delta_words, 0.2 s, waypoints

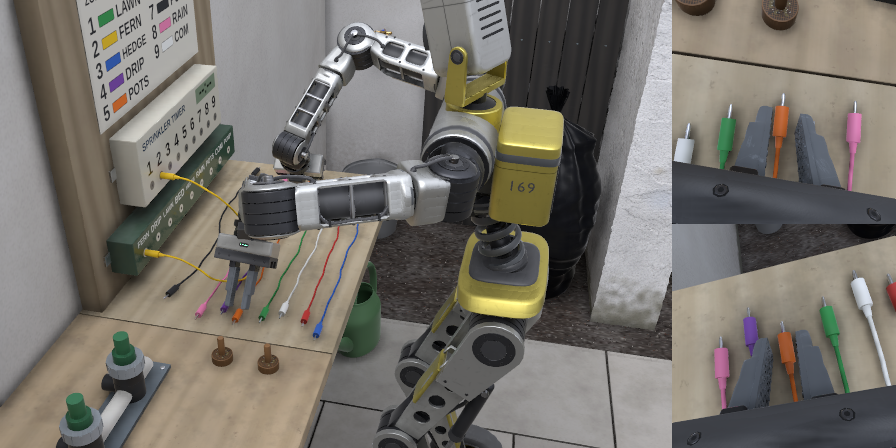R -68 875 1622, 16 71 68, 97 0 -23, 22. L -185 874 1131, -18 81 -56, -95 0 31, 22. Base. Camera 909, 0 53 85, 100 0 0

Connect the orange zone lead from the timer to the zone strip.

R left 1 down 15 tipaway 0 L down 16 tipaway 0 B500500500
